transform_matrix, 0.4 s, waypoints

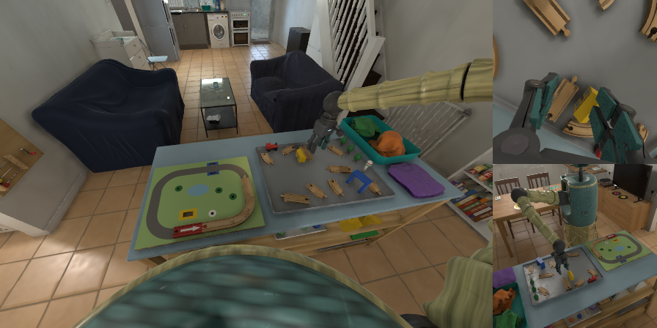R 782 -290 113, 0 1 -100, -51 86 1, 56. Base. Camera 130 6 661, 68 6 -74, 9 -100 0
matrix: -0.857 -0.515 0.000 0.782 -0.515 0.857 0.010 -0.290 -0.005 0.008 -1.000 0.113; gripper: 0.056
base: 0.000 0.000 0.000

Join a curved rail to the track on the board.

matrix: -0.794 -0.608 0.004 0.872 -0.608 0.794 0.004 -0.430 -0.006 0.001 -1.000 0.114
